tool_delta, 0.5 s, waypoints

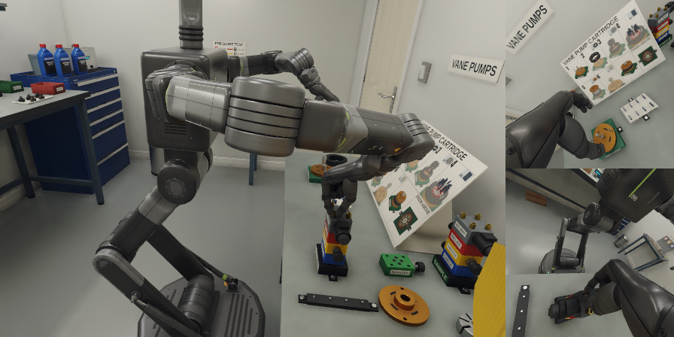R 199 361 579, 0 100 -1, -74 0 68, 0, tips 13 37 124, 16 55 126, 7 45 63, -10 43 56, -22 42 51. L 264 283 1035, 0 100 0, -99 0 11, 72, tips 15 -3 125, 23 -90 126, 6 -91 126, -10 -40 66, -22 -39 59. Base. Camera 530, 2 41 91, 100 -4 0

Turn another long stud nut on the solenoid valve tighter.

R500500500500499506501t512530486i506470484m500500500r500500500l501499501 L500499500500500500501t500501500i500500500m500500500r500500500l500500500 B500500500
